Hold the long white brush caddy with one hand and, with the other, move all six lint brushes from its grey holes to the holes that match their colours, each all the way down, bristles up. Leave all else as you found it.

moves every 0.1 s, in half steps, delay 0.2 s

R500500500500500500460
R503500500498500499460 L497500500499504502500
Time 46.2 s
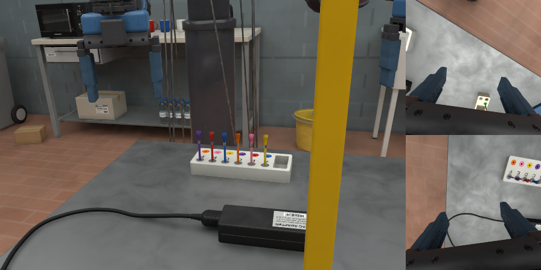C522 R465539392500600500600500506094e455505467 L584539395500600500600500506094e567503470

R507498501496502499460 L490500500497508503500
R517498504494504501460 L480500499495516506500
R528500507497506500460 L470500499492528509500
R538502508497506500460 L457502496489542514500
R549502507494508501471 L445506494485552519500
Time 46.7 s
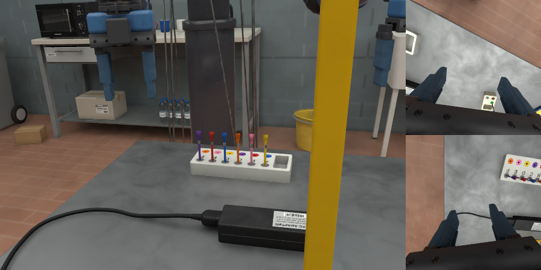C522 R468539393500600497600500504050e456506469 L581539395496600497600504497094e567503471

R558504509492512501500 L437510495482560522500
R561506511490512502500 L433514497482564522500
R561508511490512502500 L433520497481564523500
R559510510492512501500 L436524496483564524500
R559514510490512500500 L439530499483566524500
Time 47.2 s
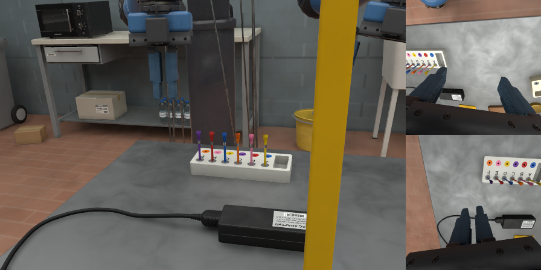C522 R482540395498600491600502495013e460507472 L564542393474596490581516444094e565505475

R559518510490512500500 L442534499481566523500
R555520509492512501500 L446536500481564523500
R553520508492510501500 L452536502482560522500
R549520507492510501500 L459536503484556520500
R543520507493510499500 L466534503485550519500
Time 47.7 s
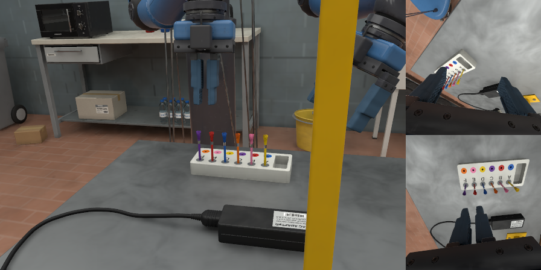C522 R498545397495598482599502483013e465508476 L548551393450586499529516405094e564505473

R535520505493508499500 L472530503487542515500
R527518504494506501500 L477526502488536511500
R522516505496504499500 L483522502490530510500
R517512504496504499500 L487518503494524508500
R513508503 L492512504495518506500
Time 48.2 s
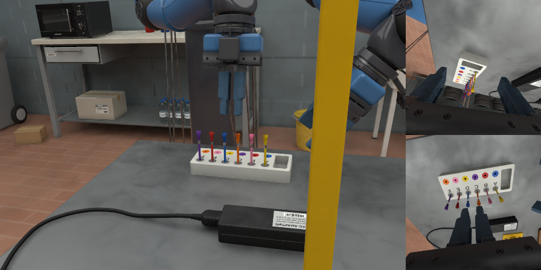C522 R509551399493597477597501475013e469508478 L540560393439579512485504401094e564500465

R509504502498502499500 L494506501496510505500
R504502501 L497504500499504502500
hold
hold
L500500500
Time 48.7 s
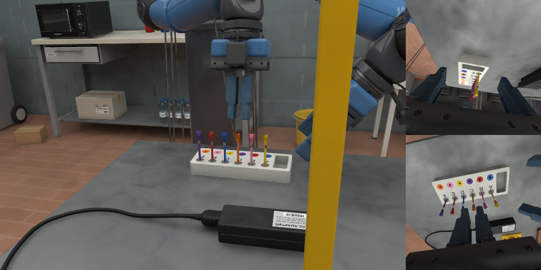C522 R511553399493597475596500473013e470508479 L538563394438576517473500404094e565496460

R498500499 L499510502
R498502496 L495520503
R496506492 L486532507
R496508489 L481540508498500499500
R496508489 L478540508
R498506490 L476534507498500499462
